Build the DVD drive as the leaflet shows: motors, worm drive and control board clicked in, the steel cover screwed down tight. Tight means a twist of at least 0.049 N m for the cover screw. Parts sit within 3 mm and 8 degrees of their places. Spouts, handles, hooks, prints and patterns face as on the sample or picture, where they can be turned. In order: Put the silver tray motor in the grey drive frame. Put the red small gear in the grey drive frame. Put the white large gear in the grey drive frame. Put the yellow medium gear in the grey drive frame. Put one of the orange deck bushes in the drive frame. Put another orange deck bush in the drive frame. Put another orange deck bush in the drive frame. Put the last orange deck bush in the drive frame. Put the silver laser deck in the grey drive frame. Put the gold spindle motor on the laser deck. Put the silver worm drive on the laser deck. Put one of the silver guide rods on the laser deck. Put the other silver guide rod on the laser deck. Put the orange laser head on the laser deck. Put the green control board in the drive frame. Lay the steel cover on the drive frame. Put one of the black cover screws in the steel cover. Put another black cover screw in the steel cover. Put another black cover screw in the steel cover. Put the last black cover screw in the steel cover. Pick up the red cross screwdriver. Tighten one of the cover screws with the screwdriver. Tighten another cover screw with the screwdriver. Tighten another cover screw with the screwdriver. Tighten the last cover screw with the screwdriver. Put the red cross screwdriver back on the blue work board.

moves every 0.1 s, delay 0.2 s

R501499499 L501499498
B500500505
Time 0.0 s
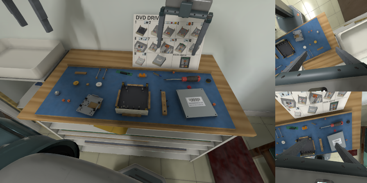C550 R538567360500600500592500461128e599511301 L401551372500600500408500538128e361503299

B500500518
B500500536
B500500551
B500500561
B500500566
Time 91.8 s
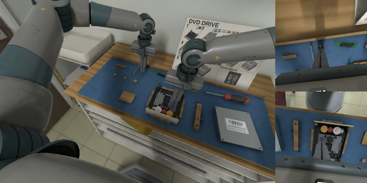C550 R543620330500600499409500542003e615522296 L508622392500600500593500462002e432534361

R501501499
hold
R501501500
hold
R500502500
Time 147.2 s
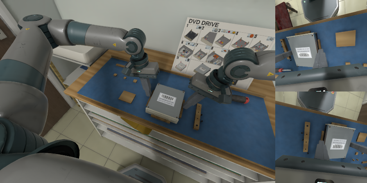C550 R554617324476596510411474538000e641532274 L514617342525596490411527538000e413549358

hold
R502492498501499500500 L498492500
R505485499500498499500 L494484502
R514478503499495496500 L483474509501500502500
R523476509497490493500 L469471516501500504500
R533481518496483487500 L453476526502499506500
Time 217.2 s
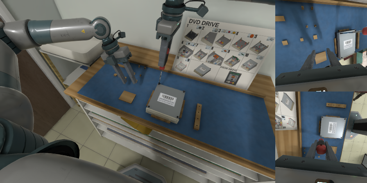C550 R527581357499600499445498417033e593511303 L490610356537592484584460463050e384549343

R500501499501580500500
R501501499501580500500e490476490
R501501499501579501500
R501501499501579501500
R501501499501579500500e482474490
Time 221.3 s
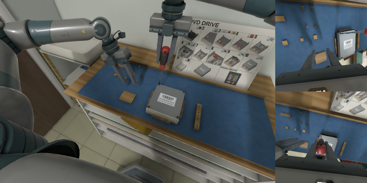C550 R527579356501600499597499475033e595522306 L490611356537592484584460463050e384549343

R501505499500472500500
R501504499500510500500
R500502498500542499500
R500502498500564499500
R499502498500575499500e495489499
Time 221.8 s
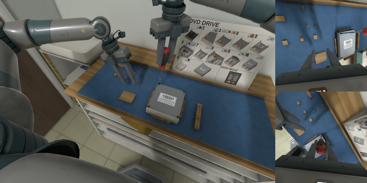C550 R528580356501600500593499537033e596525307 L490610356537592484584460463050e384548343

R500501498500579500500
R499501498500580500500
R499501499499580500500e496487497
R499501499499580500500
R499501499499580500500
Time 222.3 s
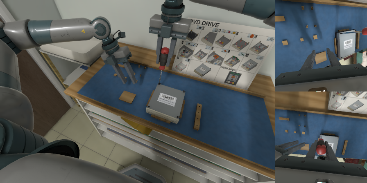C550 R527581356501600499590498457033e595521306 L490610356537592484584460463050e384548343

R499501499500580500500
R500501499500580500500
R500501499500580501500e497484495
R500501500500580501500
R500501500500580501500
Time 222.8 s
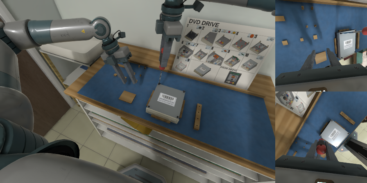C550 R527581357500600499505499400033e593515304 L490610356537592484584460463050e384548343

R500501500500580501500
R500501500500579501500e494480493
R500501500501580501500
R501501499501580501500
R501501499501580500500
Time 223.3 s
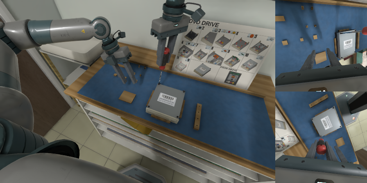C550 R527581357499600499410499457033e592507301 L490610356537592484584460463050e384548343

R501501499501580500500
R501501499501580500500e483474490
R501501499501580500500
R501501499501580500500
R501501498501576500500
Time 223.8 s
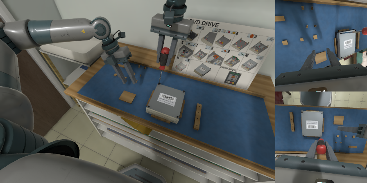C550 R528581357499600500419499558033e588497298 L490610356537592484584460463050e384549343

R501501499501556499500
hold
R501501499501514499500
hold
hold
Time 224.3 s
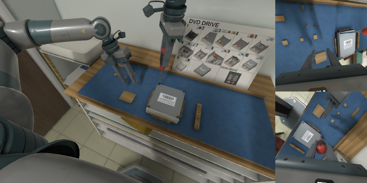C550 R528581357500600501493499600033e581489294 L490610356537592484584460463050e385549343

hold
R501498500501498500500
R501495500501491500500
R501494500501471500500
R500493500501450500500
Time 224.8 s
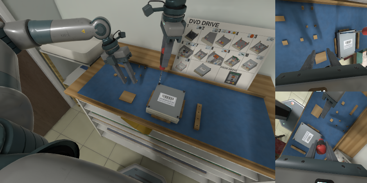C550 R528581357500600501496499600033e581488294 L490610356537592484584460463050e385548343

R500495499501434500500
R499497499500427500500
R499499500500424500500
R499499500500423500500e514527512
R499499499500422501500
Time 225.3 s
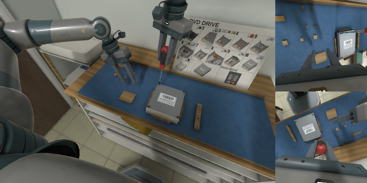C550 R528579357500600501431499572033e586494296 L490610356537592484584460463050e384548343

R499498498500422501500
R499499498500422501500
R499499498500422500500
R500499498500423500500e504523509
R500499497500422500500
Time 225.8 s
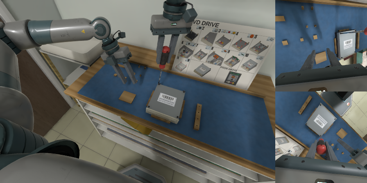C550 R527580357498600500403498475033e592504300 L490611356537592484584460463050e384549343

R500499497500422500500
R500499496500422501500
R501499497500422500500
R501499497500422500500e500518507
R501499497500422500500
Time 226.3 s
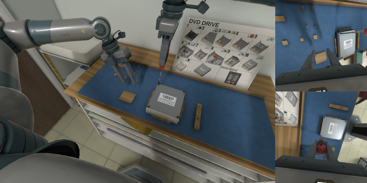C550 R527579356499600498474498403033e593512303 L490610356537592484584460463050e384548343

R501499497500422500500
R501499497499422500500
R502499498500422500500
R502499498500422500500e500513504
R502500498500422500500
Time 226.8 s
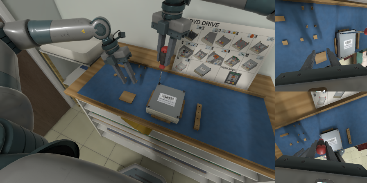C550 R527579356501600498571498430033e594519305 L490610356537592484584460463050e384548343

R502501499500422500500
R502503499500426500500
R502505499500446500500
R502505499500469500500
R501503499
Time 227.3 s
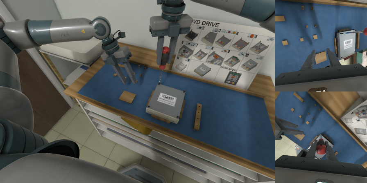C550 R528580356502600500597498526033e595524307 L490610356537592484584460463050e384548343

R501502498500496499500
hold
hold
hold
R501502498500524499500
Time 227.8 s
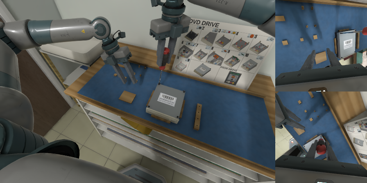C550 R528581356502600500590498543033e596526307 L490610356537592484584460463050e384548343

R500502498500548499500
R500502498500568499500e496491499
R500502498500576499500
R500501498499578500500
R499501498499579500500e496488498
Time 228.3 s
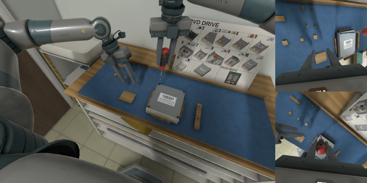C550 R528581356502600500600498497033e595525307 L490610356537592484584460463050e384549343

R499501499499580500500
R499501499499580500500
R499501499499580500500
R499501499500580500500
R499501499500580500500e498486495
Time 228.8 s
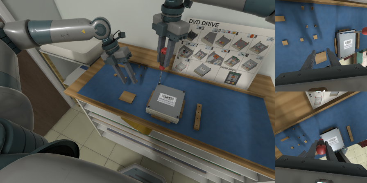C550 R527581356501600498546498411033e594520306 L490611356537592484584460463050e384549343

R500501499500579501500
R500501500500579501500
R500501500500579501500e496482494
R500501500500580501500
R500501500500580501500
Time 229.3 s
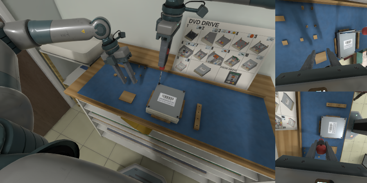C550 R527581357499600499445499417033e594513304 L490610356537592484584460463050e384548343

R500501499501580501500
R501501499501580501500
R501501499501580500500e491477491
R501501499501580500500
R501501499501579500500
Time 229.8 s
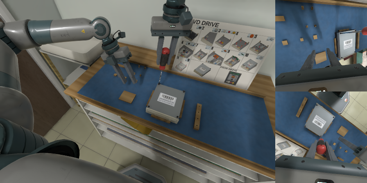C550 R528581357499600500400499509033e592505301 L490610356537592484584460463050e384549343

R501501499501579500500
R501501499501579500500e480474490
R501501498501576500500
R501501499501556500500
R501501499501533499500
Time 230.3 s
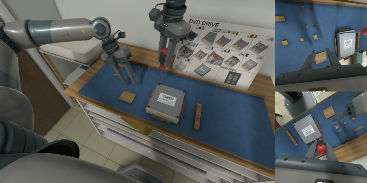C550 R528581357500600501460499591033e586495297 L490610356537592484584460463050e384549343

hold
hold
R501501499
hold
hold
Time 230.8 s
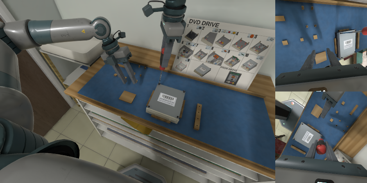C550 R528581357500600501497499600033e582490295 L490610356537592484584460463050e385549343

R501498499501497500500
R501495500501491500500
R501494500501471500500
R500493500501450500500
R500495500501434500500
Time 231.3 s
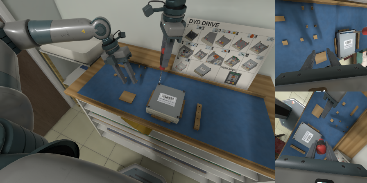C550 R528581357500600501492499600033e583490294 L490610356537592484584460463050e385548343

R499497499500426500500
R499498500500424500500
R499499499500423501500
R499499499500423501500
R499499498500422501500e509526510
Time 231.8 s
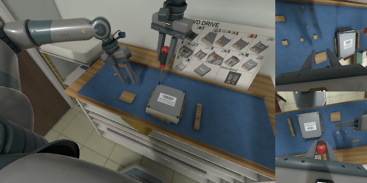C550 R528580357499600501417499556033e588497297 L490610356537592484584460463050e384548343

R499499498500422500500
R499499498500422500500
R499499498500422500500
R500499497500422501500
R500499497500422501500
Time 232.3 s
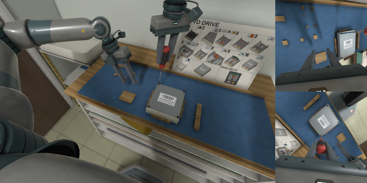C550 R527579357498600500410498456033e592507301 L490610356537592484584460463050e384548343

R501499497500422500500e501520508
R501499497500422500500
R500499497500422500500
R501499497500422500500
R501499497500422500500e499514505
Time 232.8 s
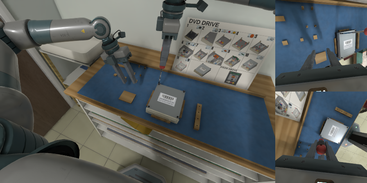C550 R527579356499600498495498400033e594515304 L490610356537592484584460463050e384548343

R502499497500422500500
R502499497500422500500
R502499498500422500500
R502500498500422500500
R502501499500423500500
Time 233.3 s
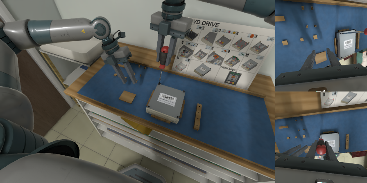C550 R527579356501600499584498447033e594521306 L490610356537592484584460463050e384548343

R502503499500426500500
R502505499500446499500
R501505499500468499500
hold
hold
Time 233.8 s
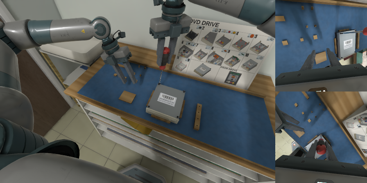C550 R528580356502600500595498532033e595527307 L490610356537592484584460463050e384548343

hold
hold
hold
R501502498500524500500e498496500
R501502498500548500500
R500502498500568500500
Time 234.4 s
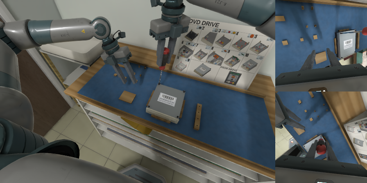C550 R528581356502600500590498544033e595527308 L490610356537592484584460463050e384548343

R500502498500576499500
R499502498499579499500
R499501498499580499500e496489498
R499501499500580500500
R499501499500580500500
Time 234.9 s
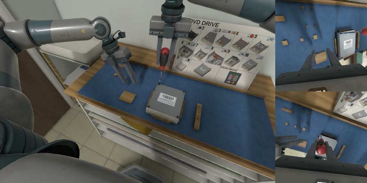C550 R527581356502600499594498467033e595524307 L490610356537592484584460463050e384548343

R499501499500580500500e498487496
R500501499499580501500
R500501499500580501500
R500501500500580501500
R500501500500580501500e497484495
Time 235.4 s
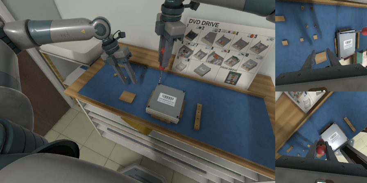C550 R527581357501600499516499401033e594518305 L490610356537592484584460463050e384548343

R500501500500580501500
R500501500500580501500
R500501499500580501500
R500499499500496500500
hold
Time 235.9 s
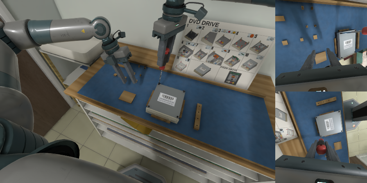C550 R527581357499600499421499438033e593511303 L490610356537592484584460463050e384548343

R500499499500458500500
hold
hold
hold
hold
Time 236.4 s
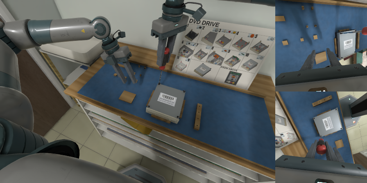C550 R527581357500600499420499439033e593512303 L490610356537592484584460463050e384548343

R500500498501508500500
R501501498501517500500
R501501498501524500500
R501501499501526501500
R501501499501520500500
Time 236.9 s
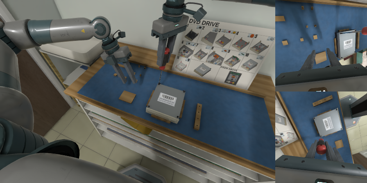C550 R527581357499600499420499441033e594511303 L490610356537592484584460463050e384548343

hold
hold
hold
hold
hold
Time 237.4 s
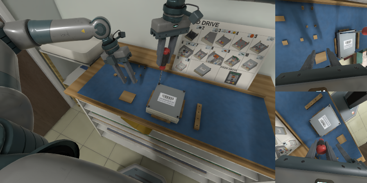C550 R528581357499600500408499461033e594510302 L490610356537592484584460463050e384548343

R501501499500497500500
R500500499500493500500
R500496499500493500500e499500500
R500492499e498497499
R500488499e498494498
R500485498500497501500
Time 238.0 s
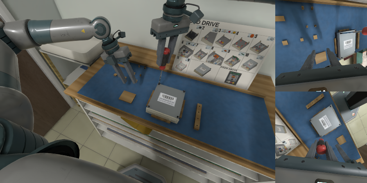C550 R527581357499600500410499456033e594510302 L490610356537592484584460463050e384548343

R499488495500491500500
R498492492500481500500
R496496487500466500500
R494497482500454500500
R493497479500445501500
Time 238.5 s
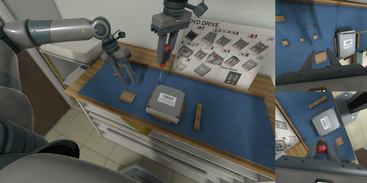C550 R527577356499600500416499445033e593508301 L490610356537592484584460463050e384548343

R492497477500441500500
R492497476500439500500
R492497477500438500500e501511504
R492498477499438500500e502511503
R492497477499438500500
